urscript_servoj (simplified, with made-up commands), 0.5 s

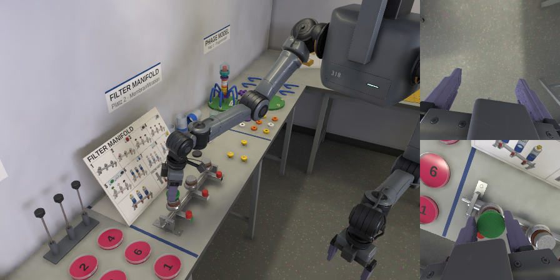R joints 44 4 -7 50 -2 -85 39, 696 -270 138, 17 -12 -98, -55 -83 1, 48. L joints 1 1 2 100 6 -101 -8, 438 275 61, 0 0 -100, 0 -100 0, 94. Torso joints 525. Base. Camera 1116 437 904, -54 -63 -56, -76 65 0
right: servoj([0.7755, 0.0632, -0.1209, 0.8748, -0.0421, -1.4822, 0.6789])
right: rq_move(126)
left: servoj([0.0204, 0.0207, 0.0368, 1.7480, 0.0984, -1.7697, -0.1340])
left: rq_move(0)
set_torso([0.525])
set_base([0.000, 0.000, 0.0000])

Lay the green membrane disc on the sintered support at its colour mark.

right: servoj([0.7771, 0.0614, -0.1224, 0.8538, -0.0396, -1.4605, 0.6797])
right: rq_move(149)
set_base([0.000, 0.000, 0.0003])
